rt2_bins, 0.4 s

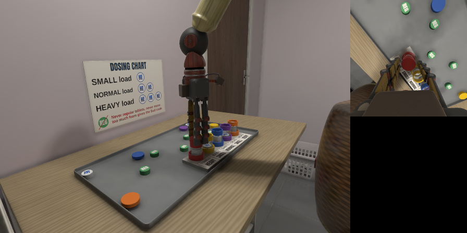R 484 246 98, 0 0 -100, 91 -42 0, 56. Camera 108 681 316, 71 -66 -26, -69 -72 -5

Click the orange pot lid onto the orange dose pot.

0 128 129 132 128 128 129 147
